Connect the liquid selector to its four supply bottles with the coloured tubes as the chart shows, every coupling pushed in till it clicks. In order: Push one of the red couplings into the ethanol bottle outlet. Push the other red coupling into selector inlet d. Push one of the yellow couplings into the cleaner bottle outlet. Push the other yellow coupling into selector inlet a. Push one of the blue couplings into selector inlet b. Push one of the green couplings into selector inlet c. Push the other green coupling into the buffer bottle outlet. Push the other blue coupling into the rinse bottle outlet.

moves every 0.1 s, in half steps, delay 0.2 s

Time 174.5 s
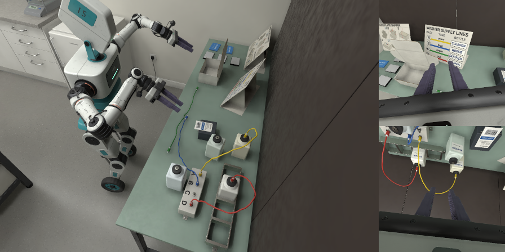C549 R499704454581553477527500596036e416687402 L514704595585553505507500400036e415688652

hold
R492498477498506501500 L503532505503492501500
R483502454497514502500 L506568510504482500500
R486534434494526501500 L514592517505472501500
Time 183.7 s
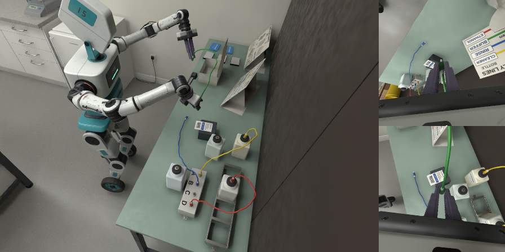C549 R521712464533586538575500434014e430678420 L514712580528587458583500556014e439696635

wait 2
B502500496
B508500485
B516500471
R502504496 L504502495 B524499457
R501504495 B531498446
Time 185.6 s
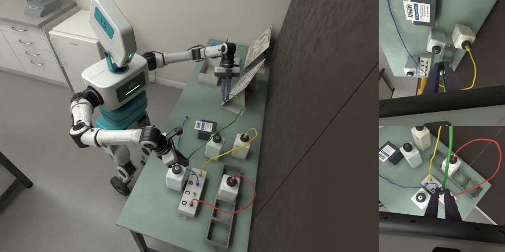C549 R508713377548586516532501405014e407678386 L561713481503587450600500507014e523696568

hold
hold
hold
hold
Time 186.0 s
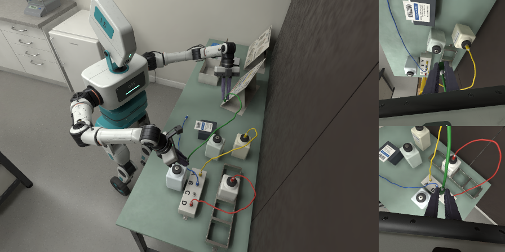C549 R508712378548586516532500405014e407678386 L560712482504586450600500507014e523696568

hold
hold
hold
hold
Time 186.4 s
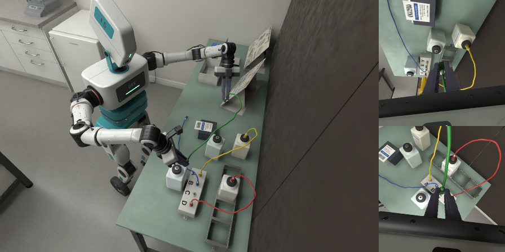C549 R508712378548586516532500405014e407678386 L560712482504586450600500507014e523696568

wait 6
R507530505503500494500 L503506477
R514564508509502483500 L507514452498500501500
R524588505515504473500 L500522436491504500500
R531592498518502467500 L488528431481508499500
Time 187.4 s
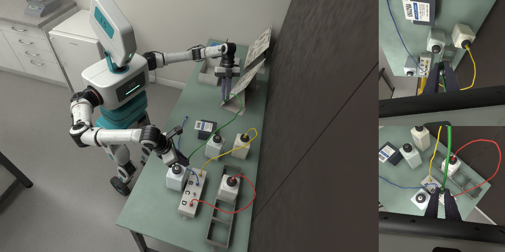C549 R509714379549585517532500405014e406680385 L561713481504586449600500507014e523696566

R540592493517502470500 L480536433476508498500
R544592484512502477500 L479546436475508500500
R537598484505502488500 L480558445479504500500
R526604490496502498500 L481568455486500499500
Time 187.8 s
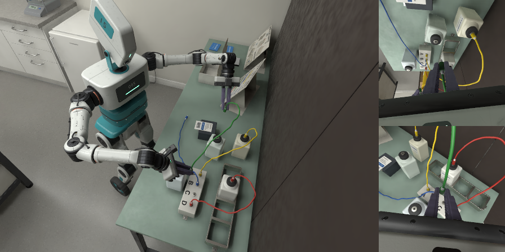C549 R515734379566571525530505405014e399696379 L559719466501580440600500502014e524702562

R513606495491502508500 L485572469493494499500
R502604496487502514500 L491572480498492501500
R498592497487502514500 L496568489503492501500
R497572499492500509500 L498556497504494500500
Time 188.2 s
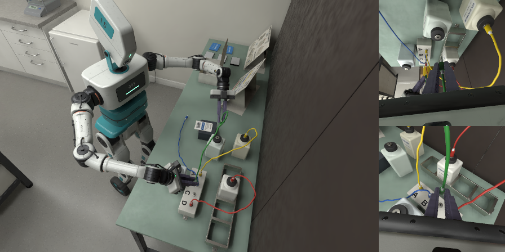C549 R521754377569568525530505405014e403707380 L556731456501573432600500501014e524711565

R497538499496500505500 L497532499
hold
R500500500
hold
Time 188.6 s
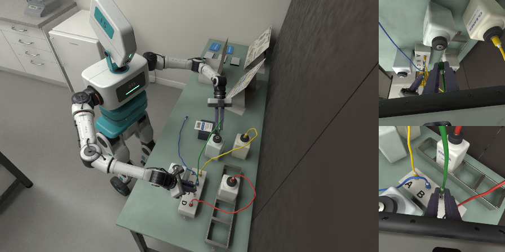C549 R521772376563576519529500404014e407711382 L555745454504574433600500506014e523715565

hold
hold
L500500500
hold
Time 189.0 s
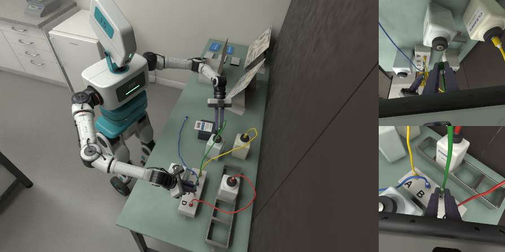C549 R521772376563576519529500404014e407711382 L555745454504575434600500506014e523715565

hold
hold
hold
hold
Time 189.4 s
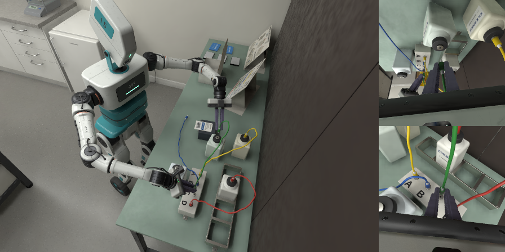C549 R521772376563576519529500404014e407711382 L555745454504575434600500506014e523715565

hold
hold
hold
hold
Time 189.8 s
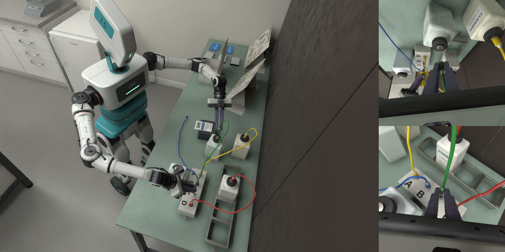C549 R521772376563576519529500404014e407711382 L555745454504575434600500506014e523715565

hold
hold
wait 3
R500518500
R502534499
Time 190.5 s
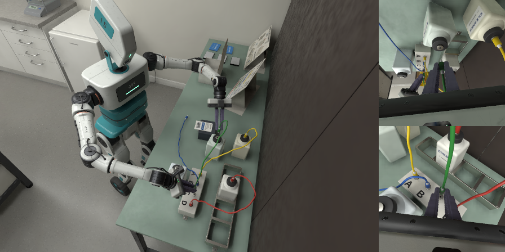C549 R521772376563576519529500404014e407711382 L555745454504575434600500506014e523715565

R502542499
R502538499
R500522500
R500508500
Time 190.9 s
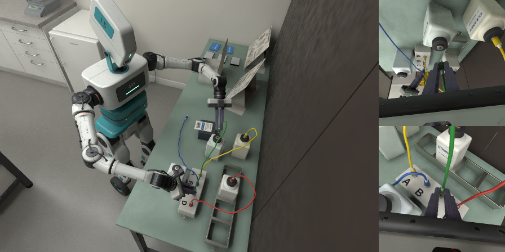C549 R521778376562576519529500404014e408714383 L555745454504575434600500506014e523715565

hold
hold
hold
hold
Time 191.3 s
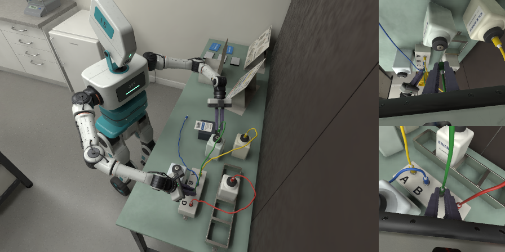C549 R521781376563576519529500404014e408716383 L555745454504575434600500506014e523715565

hold
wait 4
R498504501
R498510501
R501510502
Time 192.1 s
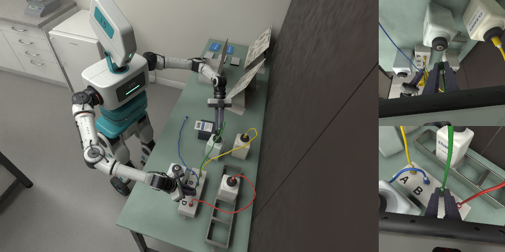C549 R521781376563576519529500404014e408716383 L555745454504575434600500506014e523715565

R504508502
R503508501
R498510501501500502500
R497516502
